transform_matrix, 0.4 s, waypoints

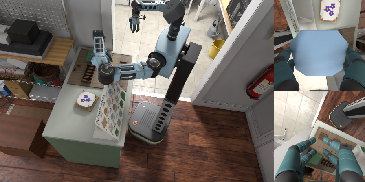R 420 -252 1146, 0 0 -100, -71 70 0, 16, tips 19 -16 131, 19 16 131, -19 16 131, -19 -16 131. L 469 192 1153, 0 0 -100, 98 18 0, 112, tips 19 72 126, 19 -74 126, -19 -74 126, -19 73 126. Base. Camera -89 946 2142, 18 -53 -83, -89 -44 9
right matrix: -0.704 -0.710 -0.002 0.420 -0.710 0.704 -0.002 -0.252 0.002 0.000 -1.000 1.146; gripper: 0.016; thumb: 0.019 -0.016 0.131; index: 0.019 0.016 0.131; middle: -0.019 0.016 0.131; ring: -0.019 -0.016 0.131
left matrix: -0.179 0.984 -0.003 0.469 0.984 0.179 -0.003 0.192 -0.003 -0.003 -1.000 1.153; gripper: 0.112; thumb: 0.019 0.072 0.126; index: 0.019 -0.074 0.126; middle: -0.019 -0.074 0.126; ring: -0.019 0.073 0.126
base: 0.000 0.000 0.000

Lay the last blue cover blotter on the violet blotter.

right matrix: -0.704 -0.710 -0.002 0.420 -0.710 0.704 -0.004 -0.251 0.004 -0.001 -1.000 1.147; middle: -0.019 0.017 0.131
left matrix: -0.179 0.984 -0.002 0.468 0.984 0.179 -0.005 0.193 -0.004 -0.003 -1.000 1.153; thumb: 0.019 0.069 0.128; index: 0.019 -0.069 0.128; middle: -0.019 -0.069 0.128; ring: -0.019 0.068 0.128
base: -0.002 -0.014 -0.176
